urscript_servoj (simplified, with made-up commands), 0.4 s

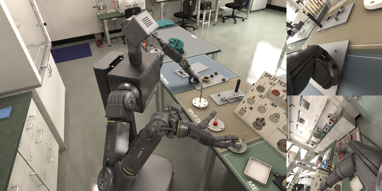R joints 14 53 19 142 47 -66 131, 475 -272 409, 69 73 5, 71 -65 -27, 81, tips 13 -10 103, 18 89 104, 3 90 105, -11 90 102, -24 88 86. L joints 81 119 -121 110 96 -15 -21, 261 534 5, 0 0 -100, -100 0 0, 6, tips 14 -25 90, 15 -50 91, 6 -37 55, -8 -35 49, -18 -34 44. Torso joints 751. Base. Camera 434 -729 852, -36 72 -60, 92 39 -8
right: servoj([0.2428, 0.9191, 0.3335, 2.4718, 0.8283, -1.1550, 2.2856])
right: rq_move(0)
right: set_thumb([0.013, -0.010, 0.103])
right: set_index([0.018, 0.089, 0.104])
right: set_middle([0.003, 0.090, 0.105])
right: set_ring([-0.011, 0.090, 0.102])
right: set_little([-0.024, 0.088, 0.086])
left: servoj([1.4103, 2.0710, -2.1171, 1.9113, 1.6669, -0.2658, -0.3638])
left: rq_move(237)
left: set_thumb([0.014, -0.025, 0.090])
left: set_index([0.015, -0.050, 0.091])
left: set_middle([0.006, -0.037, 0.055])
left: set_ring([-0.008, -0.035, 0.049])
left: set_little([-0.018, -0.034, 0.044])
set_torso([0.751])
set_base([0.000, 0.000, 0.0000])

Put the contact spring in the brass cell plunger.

right: servoj([0.2424, 0.9193, 0.3348, 2.4719, 0.8291, -1.1551, 2.2853])
left: servoj([1.3956, 2.0911, -2.0773, 1.9329, 1.6599, -0.2933, -0.3516])
left: rq_move(255)
left: set_thumb([0.015, -0.028, 0.089])
left: set_index([0.016, -0.046, 0.090])
left: set_middle([0.006, -0.038, 0.054])
left: set_ring([-0.008, -0.034, 0.049])
left: set_little([-0.018, -0.035, 0.044])
